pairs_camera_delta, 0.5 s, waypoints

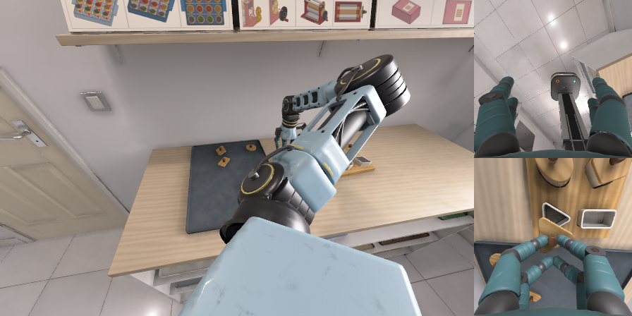R 214 -38 743, 0 74 67, 24 65 -72, 10, tips 19 -14 131, 19 12 131, -19 5 129, -19 -6 129. L -529 262 105, 0 74 67, 34 -63 70, 112, tips 19 66 131, 19 -66 131, -19 -66 131, -19 66 131. Base. Head -70 42. Camera 577, 0 -74 -67

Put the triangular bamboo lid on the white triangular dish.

R: position x=+3 y=+0 z=+2 rotation rx=+0.3 ry=+0.4 rz=-0.2 grip=-10 thumb thumb_x=+0 thumb_y=+4 thumb_z=-1 index index_x=+0 index_y=-6 index_z=-2 middle middle_x=+0 middle_y=+0 middle_z=-1 ring ring_x=+0 ring_y=+1 ring_z=+0 | L: position x=+0 y=+0 z=+0 rotation rx=+0.0 ry=+0.0 rz=+0.0 | base forward=+0 left=+0 turn_left=+0.0 | head pan=+0.1 tilt=+0.0
